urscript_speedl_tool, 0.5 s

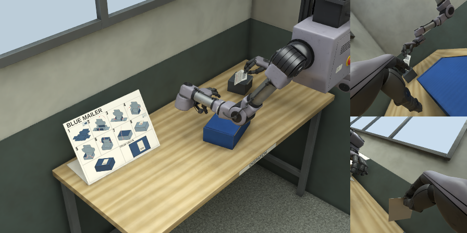R 376 1252 2184, -77 61 15, -60 -79 13, 0, tips 15 41 124, 21 50 125, 5 52 124, -11 48 121, -28 49 110. L 176 1318 1974, 40 81 42, -57 58 -58, 90, tips 15 6 124, 25 -99 125, 5 -99 125, -15 -99 121, -38 -94 107. Base. Camera 1451, -1 58 82, 100 1 0

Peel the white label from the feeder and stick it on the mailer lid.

speedl(in_tool([0.000, 0.000, 0.000, 0.00, 0.00, 0.00]), a=5) # right
rq_move(255) # right
set_thumb([0.000, 0.000, 0.000]) # right
set_index([0.000, 0.000, 0.000]) # right
set_middle([0.000, 0.000, 0.000]) # right
set_ring([0.000, 0.000, 0.000]) # right
set_little([0.000, 0.000, 0.000]) # right
speedl(in_tool([0.000, 0.000, 0.000, 0.00, 0.00, 0.00]), a=5) # left
rq_move(15) # left
set_thumb([0.000, 0.000, 0.000]) # left
set_index([0.000, 0.000, 0.000]) # left
set_middle([0.000, 0.000, 0.000]) # left
set_ring([0.000, 0.000, 0.000]) # left
set_little([0.000, 0.000, 0.000]) # left
set_base([-0.077, 0.198, -0.004])
